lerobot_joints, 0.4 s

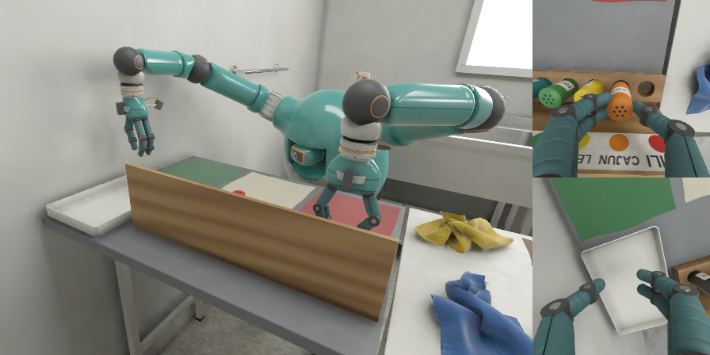R joints 141 57 -106 57 119 -94 -65, 638 -243 141, -2 -1 -100, -2 100 -1, 44, tips 0 -31 146, 12 29 147, -12 30 147. L joints 143 87 -106 86 -69 91 131, 544 382 121, 1 0 -100, -28 96 0, 27, tips 0 22 145, 12 -21 146, -12 -23 147. Torso joints 356. Base. Camera 1008 612 425, -68 -63 -38, -70 72 5
{"right_j1.pos": 141.2, "right_j2.pos": 56.8, "right_j3.pos": -105.8, "right_j4.pos": 57.1, "right_j5.pos": 119.1, "right_j6.pos": -93.8, "right_j7.pos": -65.2, "right_grip.pos": 35, "right_thumb_x.pos": 0.0, "right_thumb_y.pos": -31.2, "right_thumb_z.pos": 145.6, "right_index_x.pos": 11.5, "right_index_y.pos": 29.3, "right_index_z.pos": 147.1, "right_middle_x.pos": -11.5, "right_middle_y.pos": 29.9, "right_middle_z.pos": 146.9, "left_j1.pos": 142.9, "left_j2.pos": 87.2, "left_j3.pos": -106.1, "left_j4.pos": 85.9, "left_j5.pos": -68.5, "left_j6.pos": 91.3, "left_j7.pos": 130.9, "left_grip.pos": 22, "left_thumb_x.pos": 0.0, "left_thumb_y.pos": 22.5, "left_thumb_z.pos": 145.1, "left_index_x.pos": 11.5, "left_index_y.pos": -20.8, "left_index_z.pos": 145.9, "left_middle_x.pos": -11.5, "left_middle_y.pos": -23.3, "left_middle_z.pos": 146.5, "t1.pos": 355.7, "forward.pos": 0.0, "left.pos": 0.0, "turn_left.pos": 0.0}

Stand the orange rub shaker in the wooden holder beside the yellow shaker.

{"right_j1.pos": 141.2, "right_j2.pos": 56.8, "right_j3.pos": -105.8, "right_j4.pos": 57.1, "right_j5.pos": 119.1, "right_j6.pos": -93.7, "right_j7.pos": -65.2, "right_grip.pos": 35, "right_thumb_x.pos": 0.0, "right_thumb_y.pos": -31.4, "right_thumb_z.pos": 145.6, "right_index_x.pos": 11.5, "right_index_y.pos": 28.9, "right_index_z.pos": 147.0, "right_middle_x.pos": -11.5, "right_middle_y.pos": 29.3, "right_middle_z.pos": 146.8, "left_j1.pos": 142.7, "left_j2.pos": 87.4, "left_j3.pos": -106.1, "left_j4.pos": 86.2, "left_j5.pos": -68.8, "left_j6.pos": 90.8, "left_j7.pos": 130.9, "left_grip.pos": 10, "left_thumb_x.pos": 0.0, "left_thumb_y.pos": 10.2, "left_thumb_z.pos": 141.2, "left_index_x.pos": 11.5, "left_index_y.pos": -13.8, "left_index_z.pos": 143.9, "left_middle_x.pos": -11.5, "left_middle_y.pos": -12.1, "left_middle_z.pos": 143.4, "t1.pos": 355.7, "forward.pos": 0.0, "left.pos": 0.1, "turn_left.pos": 0.0}
